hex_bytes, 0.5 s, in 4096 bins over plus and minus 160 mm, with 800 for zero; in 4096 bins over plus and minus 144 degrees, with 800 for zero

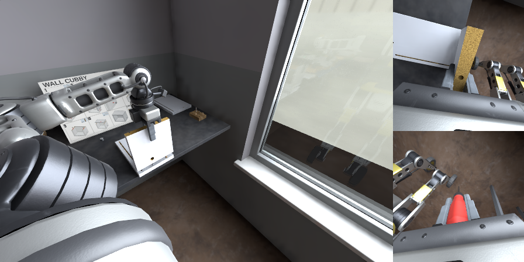R 435 429 -107, -28 96 -3, 96 28 -4, 27. L -164 339 448, 0 100 1, 67 0 -75, 18. Base. Head 49 36. Camera 1298, 0 58 81, 100 0 0

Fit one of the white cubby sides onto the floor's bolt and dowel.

800800800800800800D907FE80183A800800800FFF800800800800800
